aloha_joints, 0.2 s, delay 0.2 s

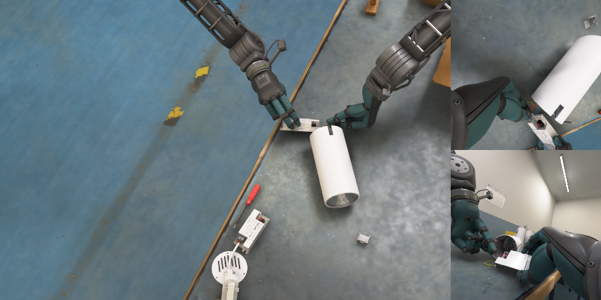R joints 39 5 -97 63 -85 -35 157, 471 211 32, 35 70 -63, 66 29 69, 34, tips 14 22 124, 24 71 126, 7 71 125, -10 43 56. L joints 16 71 -55 103 72 -33 131, 441 306 34, 38 -81 -45, -1 -49 87, 0, tips 14 -41 126, 18 -50 125, 7 -44 65, -10 -42 58. Torso joints 408. Base. Camera 1242 498 1352, -42 -27 -87, -42 90 -8
[0.272, 1.243, -0.966, 1.802, 1.256, -0.570, 2.293, 0.00, 0.014, -0.041, 0.126, 0.018, -0.050, 0.125, 0.007, -0.044, 0.065, -0.010, -0.042, 0.058, 0.674, 0.083, -1.693, 1.098, -1.476, -0.606, 2.749, 0.36, 0.014, 0.022, 0.124, 0.024, 0.071, 0.126, 0.007, 0.071, 0.125, -0.010, 0.043, 0.056, 0.408, 0.000, 0.000, 0.000]

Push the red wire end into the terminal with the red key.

[0.268, 1.224, -0.959, 1.763, 1.411, -0.535, 2.151, 0.00, 0.016, -0.052, 0.122, 0.019, -0.041, 0.121, 0.007, -0.044, 0.065, -0.010, -0.042, 0.058, 0.674, 0.083, -1.692, 1.098, -1.475, -0.605, 2.747, 0.20, 0.017, 0.047, 0.117, 0.022, 0.058, 0.123, 0.006, 0.059, 0.121, -0.010, 0.043, 0.056, 0.408, 0.000, 0.000, 0.000]
